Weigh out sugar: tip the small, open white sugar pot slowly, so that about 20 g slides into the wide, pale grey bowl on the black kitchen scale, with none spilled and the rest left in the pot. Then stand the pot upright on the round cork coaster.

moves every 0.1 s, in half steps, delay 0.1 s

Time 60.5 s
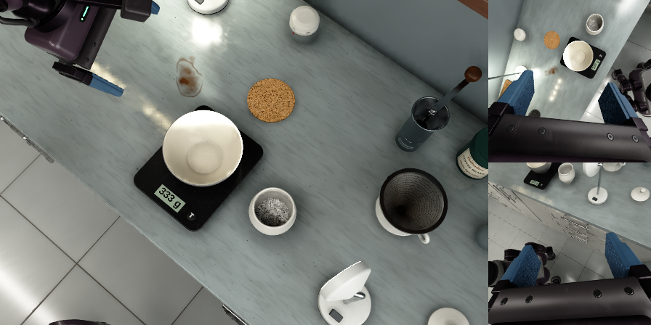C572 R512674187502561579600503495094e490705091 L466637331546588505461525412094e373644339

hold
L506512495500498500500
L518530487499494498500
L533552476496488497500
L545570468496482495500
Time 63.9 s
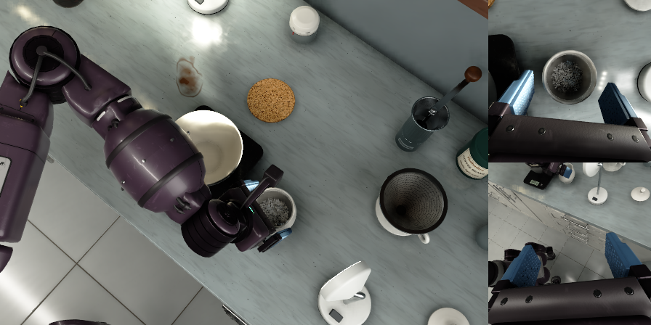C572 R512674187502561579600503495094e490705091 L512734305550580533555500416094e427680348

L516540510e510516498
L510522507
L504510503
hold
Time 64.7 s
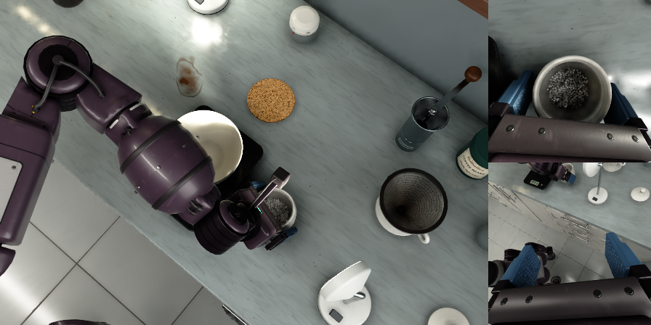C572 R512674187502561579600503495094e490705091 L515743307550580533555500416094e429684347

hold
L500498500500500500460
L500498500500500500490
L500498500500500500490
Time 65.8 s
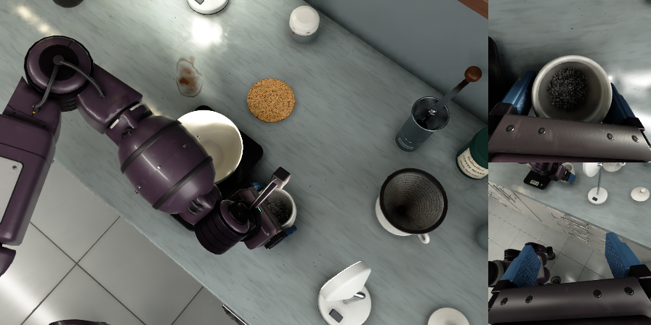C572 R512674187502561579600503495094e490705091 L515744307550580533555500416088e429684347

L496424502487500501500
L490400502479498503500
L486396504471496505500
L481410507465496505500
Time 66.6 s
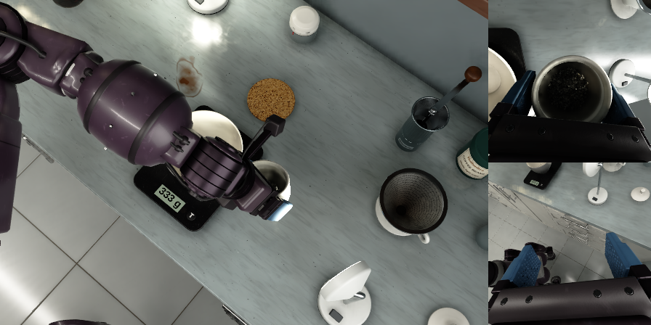C572 R512674187502561580600503495094e490705091 L509714309544590503559474423088e414665349

L464474517460496505500
L462480518460496505500
L459486517461496507500
L458488519460496508500
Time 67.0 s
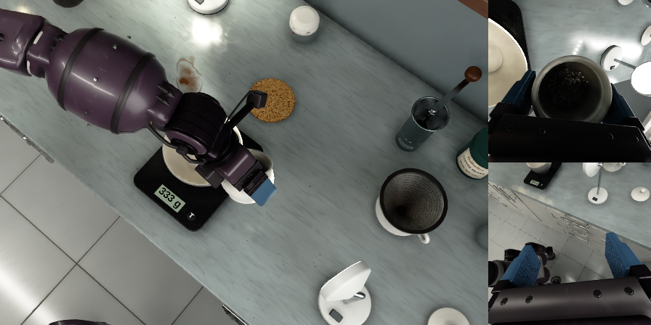C572 R512674187502561580600503495094e490705091 L501709313540589479562457434088e403655348

L460492519459496506500
L460494519460496505500
L461498516461496507500
L465498514460496508500e476496496
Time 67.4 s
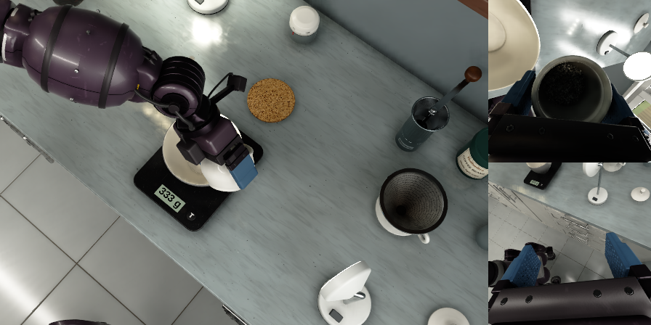C572 R512674187502561579600503495094e490705091 L493708316537582457566444450088e394647345

L467500513459496506500
R500500500 L470500512459498506500
L472498511461496507500
L477498508461496507500
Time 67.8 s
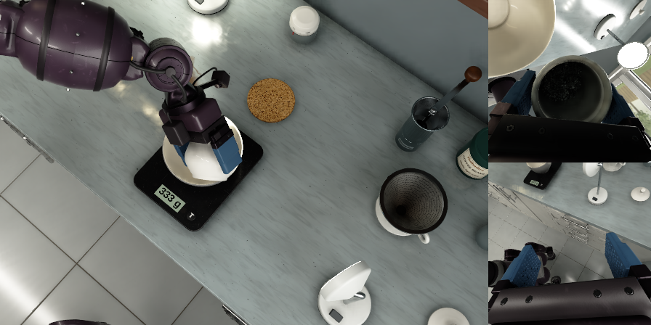C572 R512674187502561579600503495094e490705091 L487708319535568436570435469088e390647344

L481498507461496507500
L485498505460498508500
L488496503460498508500
L490494502460496505500
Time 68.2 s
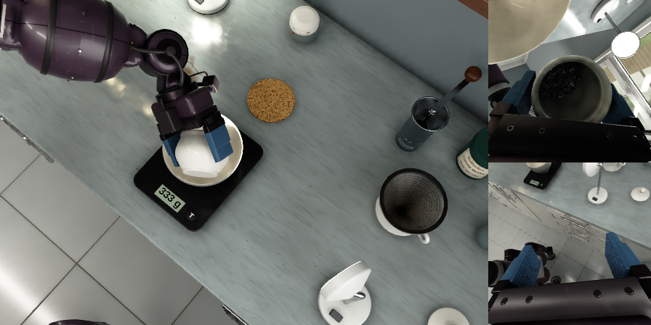C572 R512674187502561579600503495094e490705091 L483707320534550420574433489088e390648344

L495494503462496504500
L496494502465496505500
L499494498472498506500
L499494498478498504500
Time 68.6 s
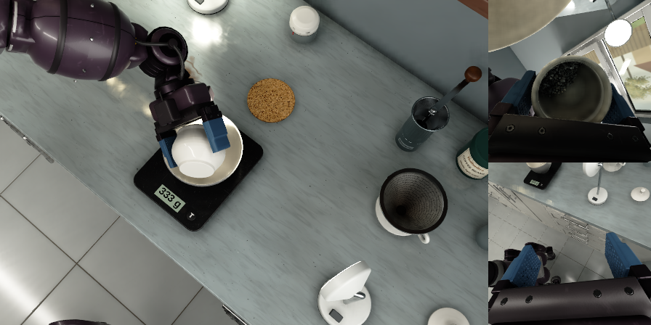C572 R512674187502561579600503495094e490705091 L482706321534530411576436508088e392650346

hold
L500498500494500501500
hold
hold
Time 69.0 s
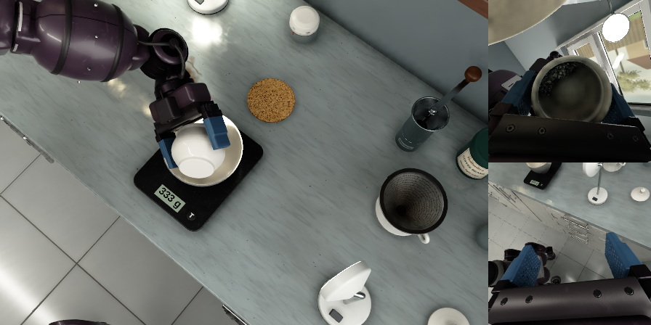C572 R512674187502561579600503495094e490705091 L482706321534524409577438513088e393652346

hold
hold
hold
L499494503494500501500
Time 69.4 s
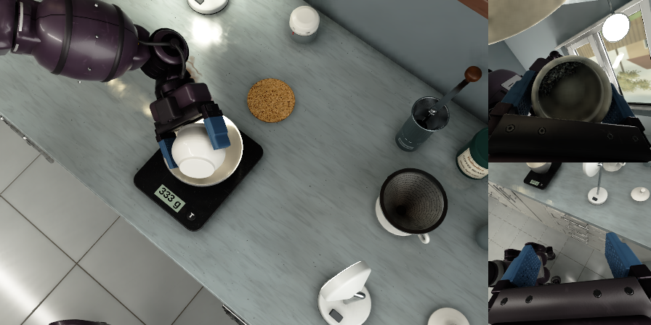C572 R512674187502561579600503495094e490705091 L482706321534524409577438513088e394652346

L500488504487500500500
L501484506485500500500
L501484506485500500500
L500484504485500500500
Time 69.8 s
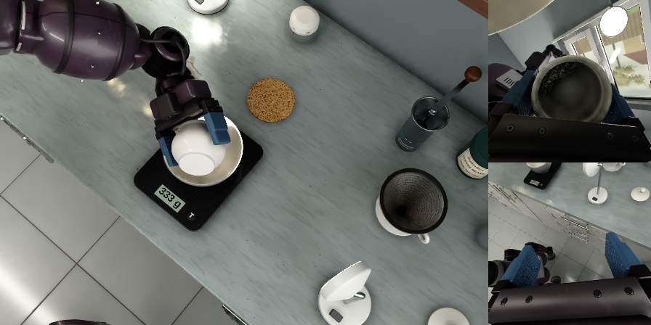C572 R512674187502561579600503495094e490705091 L483703322534517408578439518088e394652347

L500486504485500500500
L500486504487500500500
L500486504487500501500
L500488504489500501500
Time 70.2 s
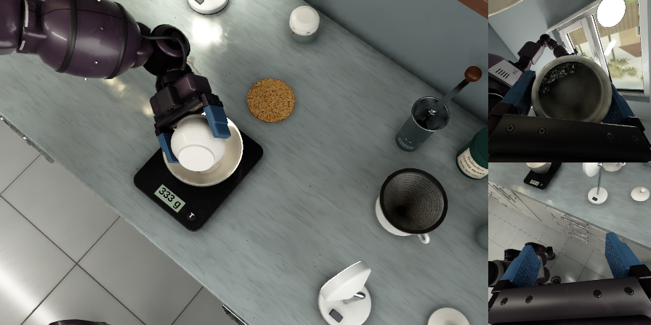C572 R512674187502561579600503495094e490705091 L482701323534508406578442524088e395653347

L500490504489500501500
L500490504489500501500
L500490504489500501500
L499490503491500500500
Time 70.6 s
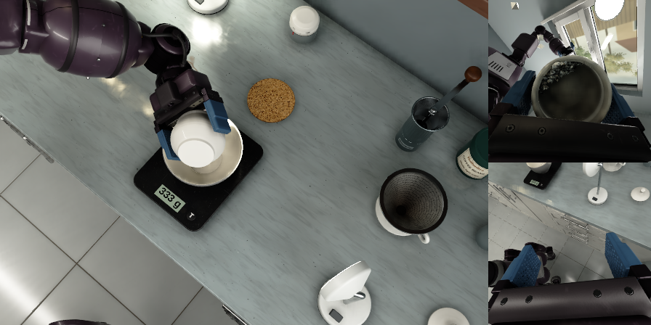C572 R512674187502561579600503495094e490705091 L483699324534501406578444528088e396654347

L499492503493500499500
L501494502496500500500
hold
hold
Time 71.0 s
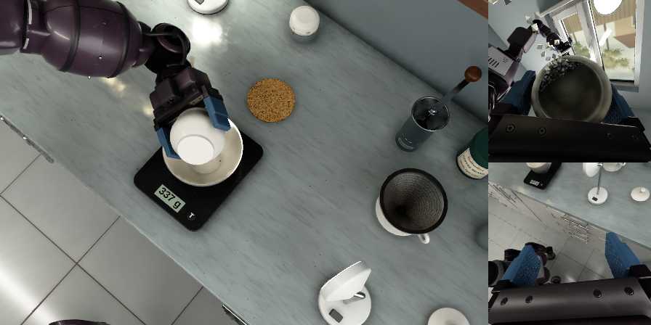C572 R512674187502561579600503495094e490705091 L483697324534497406578446530088e396654347

hold
hold
L500496500497500499500
L499494503496500500500
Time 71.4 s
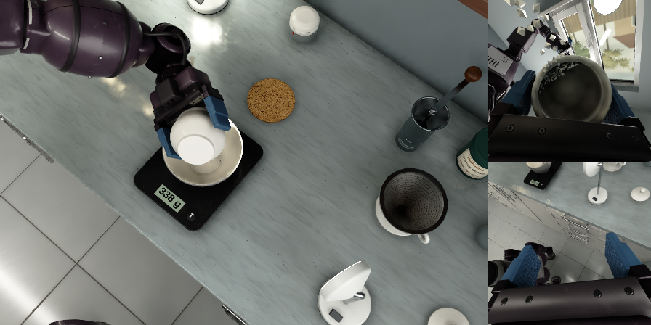C572 R512674187502561579600503495094e490705091 L483697324534497406578446530088e396654347

L499494503494500501500
L499494503494500501500
L501496502496500500500
hold
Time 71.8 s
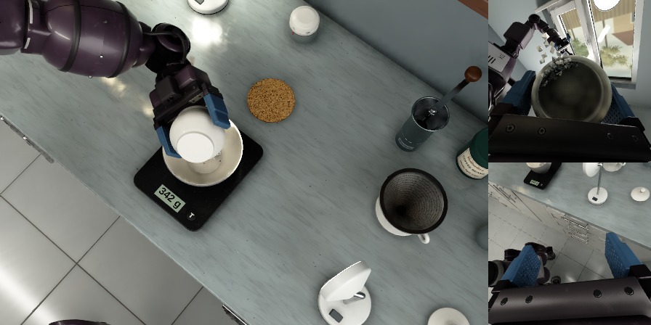C572 R512674187502561579600503495094e490705091 L482696325534493406578447532088e396654347

hold
hold
hold
L500496500497500499500
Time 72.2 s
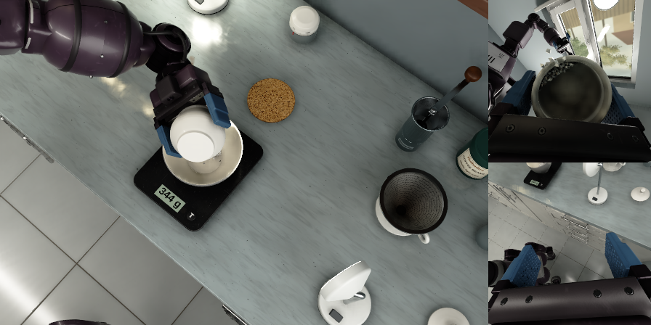C572 R512674187502561579600503495094e490705091 L483696325534493406578447533088e396654347

L500494500494500501500
L501492502494500501500
L499494503494500501500
hold
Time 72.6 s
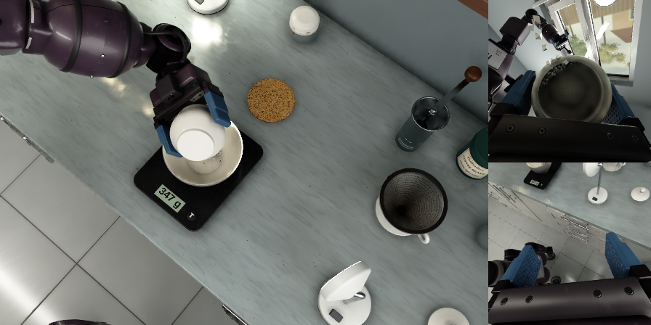C572 R512674187502561579600503495094e490705091 L483695325534490407578448534088e396654347

L500498500
hold
hold
hold
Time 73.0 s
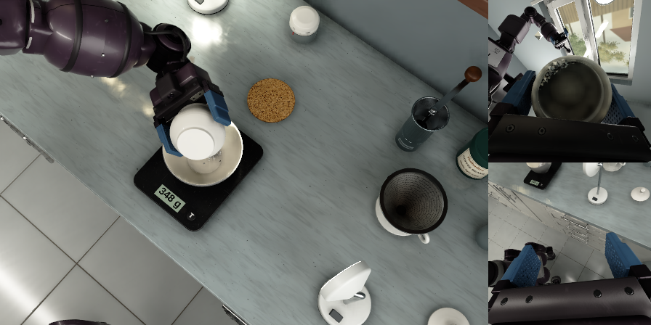C572 R512674187502561579600503495094e490705091 L483695325534489407578449535088e397655347

hold
L500498500497500499500
hold
hold
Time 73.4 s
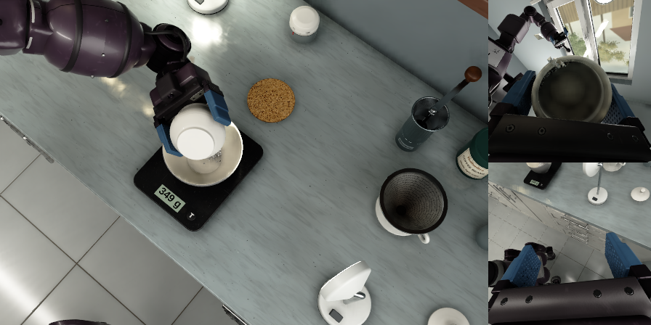C572 R512674187502561579600503495094e490705091 L483695325534488407578449535088e397655347

hold
L500498500498500501500
L500496500
hold
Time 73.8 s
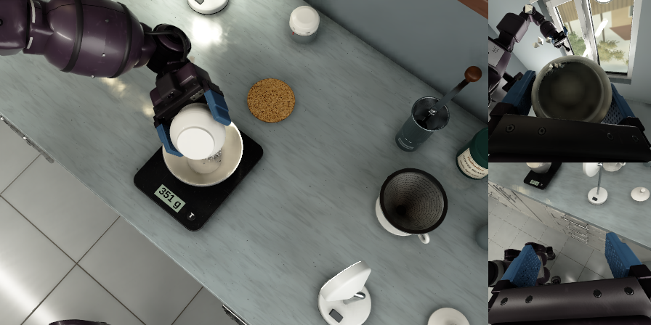C572 R512674187502561579600503495094e490705091 L483694325534487407578449536088e397655347

L498498501
hold
hold
hold
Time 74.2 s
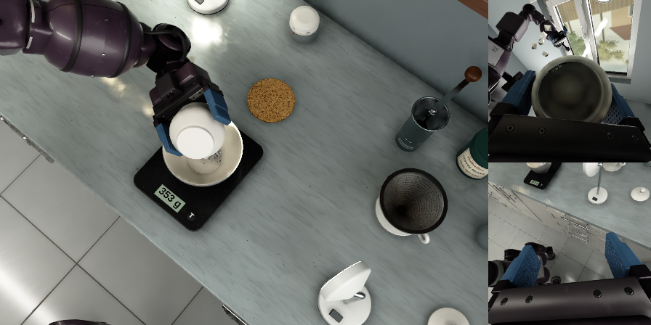C572 R512674187502561579600503495094e490705091 L483694325534487407579449536088e397655347

hold
L500504500510502493500
L500510500523506487500
L503512501531508481500
